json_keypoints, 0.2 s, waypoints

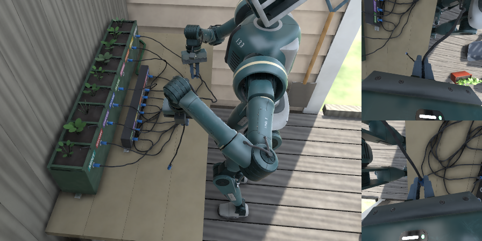R 293 -86 968, -9 26 -96, 97 26 -2, 12. L 292 350 1146, -7 -26 -96, -100 3 7, 4. Base. Camera 213 1029 1961, 9 -64 -76, -99 -12 -1
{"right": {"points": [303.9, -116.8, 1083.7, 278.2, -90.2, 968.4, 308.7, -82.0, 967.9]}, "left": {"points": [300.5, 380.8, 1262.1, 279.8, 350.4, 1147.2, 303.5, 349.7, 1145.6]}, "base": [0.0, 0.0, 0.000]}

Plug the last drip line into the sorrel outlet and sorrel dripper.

{"right": {"points": [303.6, -118.7, 1083.8, 283.5, -89.3, 968.8, 302.9, -84.3, 968.4]}, "left": {"points": [300.5, 381.7, 1261.6, 281.6, 350.2, 1146.9, 301.5, 349.6, 1145.5]}, "base": [-0.3, 0.0, 0.000]}
